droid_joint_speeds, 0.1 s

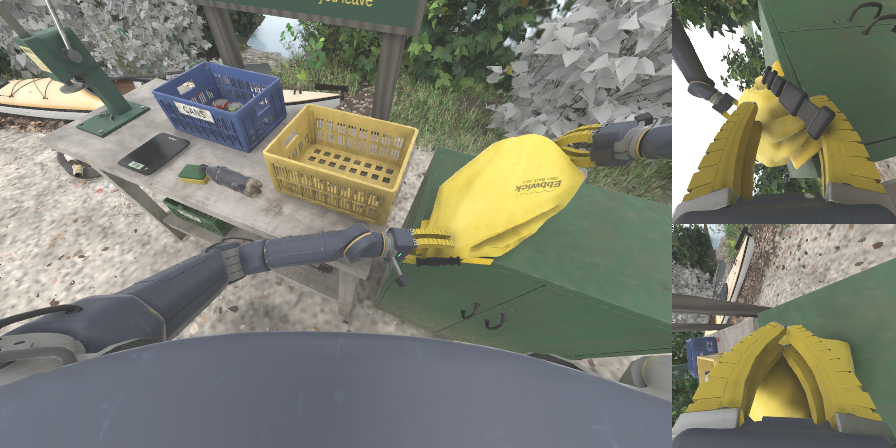R joints 54 78 -56 83 -86 48 -152, 659 -610 1054, 71 30 -64, -43 -53 -73, 0. L joints 39 12 -79 108 -149 28 -91, 388 -272 929, 9 -97 -22, -5 21 -98, 63. Camera 91 2 1473, 56 2 -83, 3 -100 0

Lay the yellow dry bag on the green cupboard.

[0.04, -0.08, 0.02, -0.18, 0.03, 0.10, -0.17, 1.00, -0.04, 0.03, 0.02, 0.07, -0.05, 0.04, 0.00, 0.27]
